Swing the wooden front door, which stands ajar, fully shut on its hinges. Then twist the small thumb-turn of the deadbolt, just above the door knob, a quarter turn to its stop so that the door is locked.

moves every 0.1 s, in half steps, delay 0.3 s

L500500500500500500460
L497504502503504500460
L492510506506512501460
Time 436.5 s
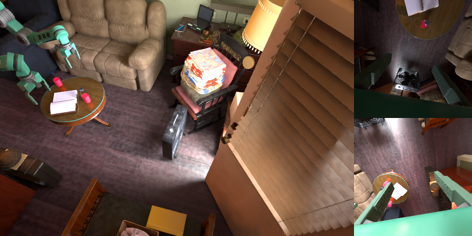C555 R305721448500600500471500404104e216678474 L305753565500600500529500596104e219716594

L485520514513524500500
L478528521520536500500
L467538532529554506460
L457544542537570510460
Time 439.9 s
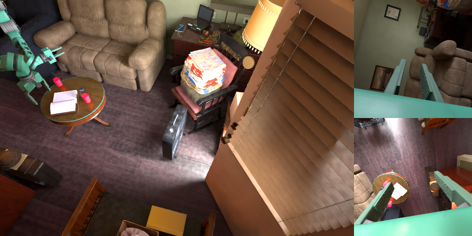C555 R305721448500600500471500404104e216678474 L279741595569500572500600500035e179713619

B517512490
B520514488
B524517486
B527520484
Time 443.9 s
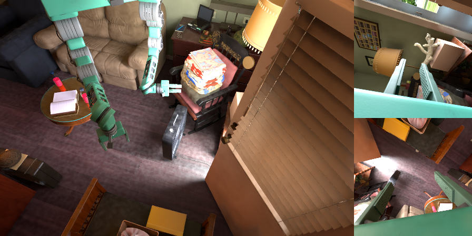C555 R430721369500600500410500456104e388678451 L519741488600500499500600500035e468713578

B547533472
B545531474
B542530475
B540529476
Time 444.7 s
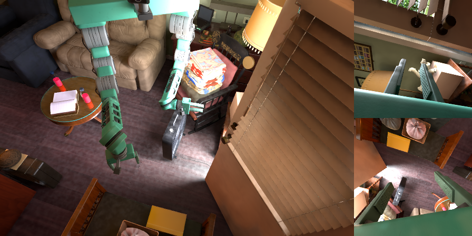C555 R444721342500600500404500471104e416678430 L552741445598500483500600500035e516713542

B527519484
B523517486
B520515488
B517512490
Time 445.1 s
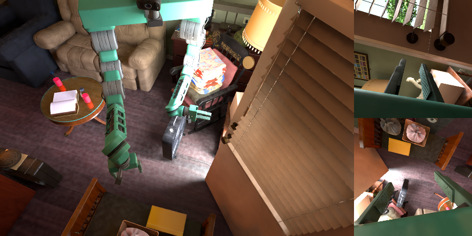C555 R449721332500600500403500476104e426678422 L562741428597500477500600500035e532713528

B514510492
B511508494
B507506495
B504502497
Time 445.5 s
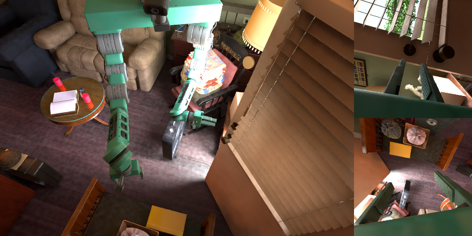C555 R451721326500600500402500480104e431678416 L568741418596500474500600500035e541713518

hold
hold
hold
hold
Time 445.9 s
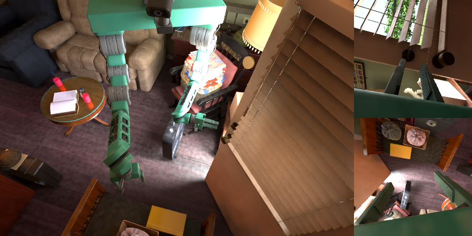C555 R452721323500600500402500482104e433678414 L570741413596500472500600500035e545713514

hold
E503501
E518504
E544509
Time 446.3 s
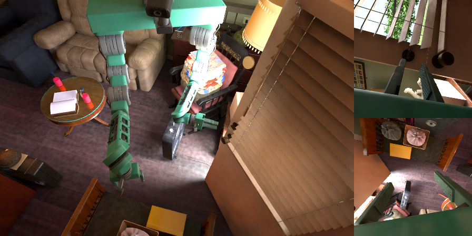C555 R451721323500600500402500482104e433678414 L569741414596500472500600500035e545713514

E576516
E607522
E632528
E649532
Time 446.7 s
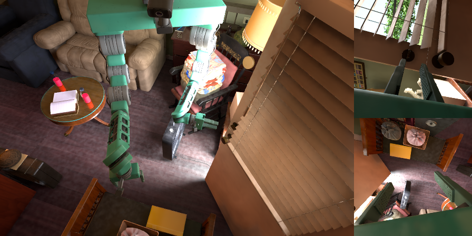C555 R451721323500600500402500482104e433678414 L569741413596500472500600500035e545713514

E659534
E659534
E648531
E628527
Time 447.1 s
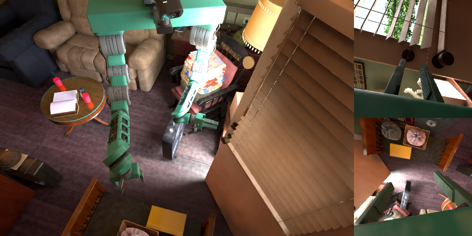C555 R451721323500600500402500482104e433678414 L570741413596500472500600500035e545713514

E601521
E567514
hold
hold
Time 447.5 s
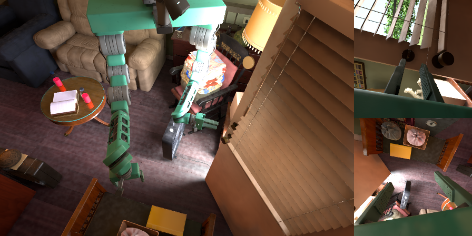C555 R451721323500600500402500482104e433678414 L570741413596500472500600500035e545713514

hold
hold
hold
hold
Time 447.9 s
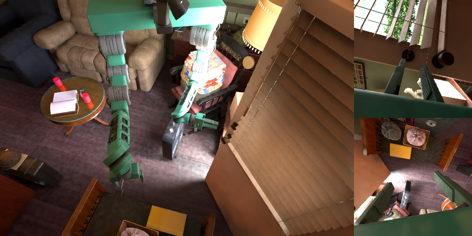C555 R451721323500600500402500482104e433678414 L570741413596500472500600500035e545713514

hold
L522496496
L547492490
L575488486
L587488485500502500500
L586488487
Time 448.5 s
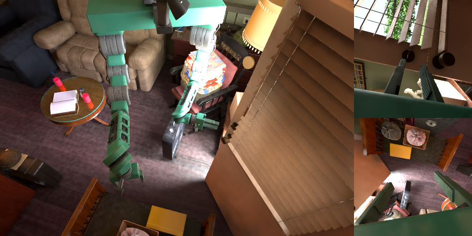C555 R451721323500600500402500482104e433678414 L572741413596500472500600500035e544713514

L574492491
L555494496
L542498500
L533500507
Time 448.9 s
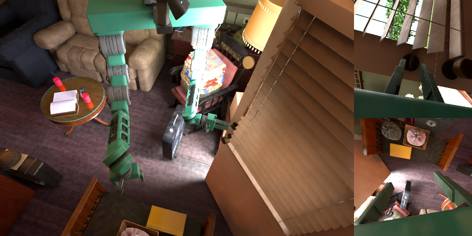C555 R451721323500600500402500482104e433678414 L588739410596500472500600500035e541713518

L535500513
L547500517
L556500521
L570500525
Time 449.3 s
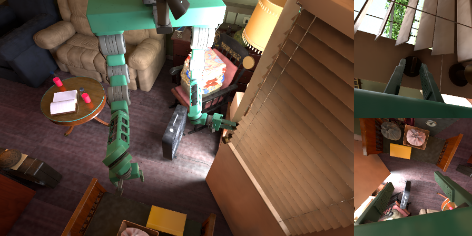C555 R451721323500600500402500482104e433678414 L595738411596500471500600500035e538712519

L581500528
L597500532
L605500532
L611500530
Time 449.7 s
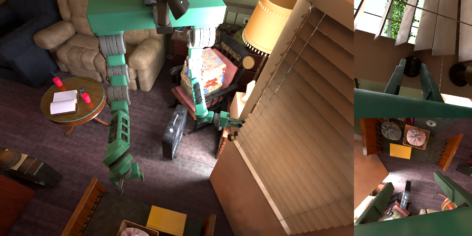C555 R451721323500600500402500482104e433678414 L607738415596500471500600500034e534712523

L615500529
L616498524
L616498520
L615498516
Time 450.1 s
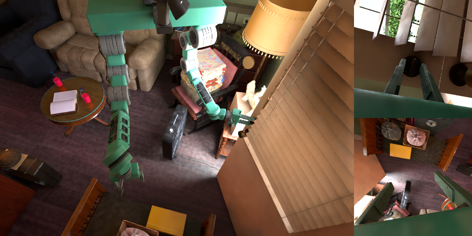C555 R451721323500600500402500482104e433678414 L627738420596500471500600500034e526712521

L616500512
L617500507
L614500504
L608500499
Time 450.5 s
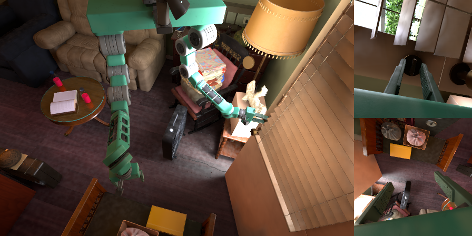C555 R451721323500600500402500482104e433678414 L649738423596500471500600500034e525715510

L603498497
L596498495
L589500492
L583500490
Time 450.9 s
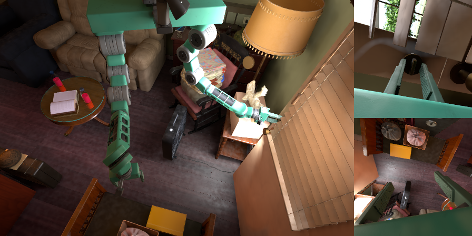C555 R451721323500600500402500482104e433678414 L670738424596500471500600500035e534718499

L576500488500500500500
L567500488
L561500488
L555502490
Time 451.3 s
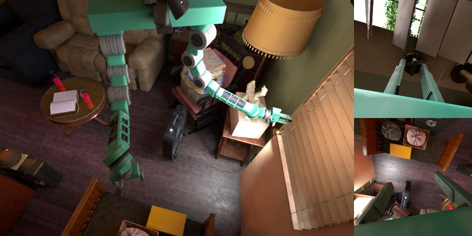C555 R451721323500600500402500482104e433678414 L687738423596500471500600500035e546719491

L551500489
L543500489
L537500491
L529502493
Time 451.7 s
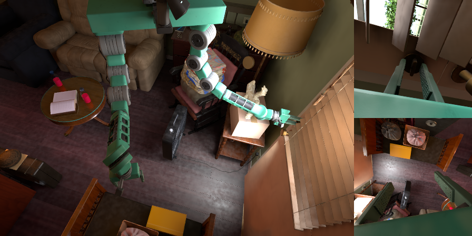C555 R451721323500600500402500482104e433678414 L699738420596500471500600500035e557718485

L524500495
L513502496
L506500498
hold
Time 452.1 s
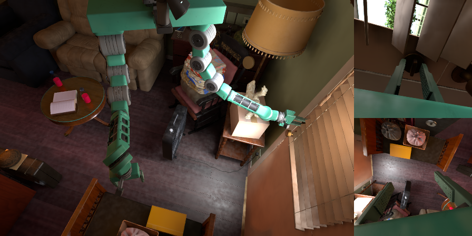C555 R451721323500600500402500482104e433678414 L706738419596500471500600500035e564716482

hold
hold
L502500499
L508500498
L512500497
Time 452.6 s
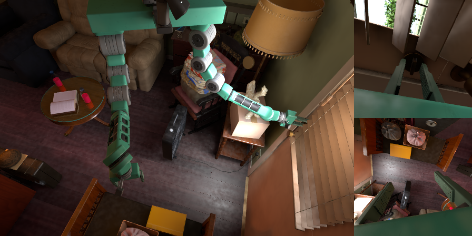C555 R451721323500600500402500482104e433678414 L707738418596500471500600500035e566716481

L513500496
L513500496
L513500496
L517500495
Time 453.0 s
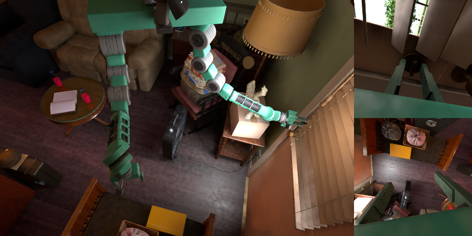C555 R451721323500600500402500482104e433678414 L708738418596500471500600500034e567715480

L521500494
L504498499
hold
hold
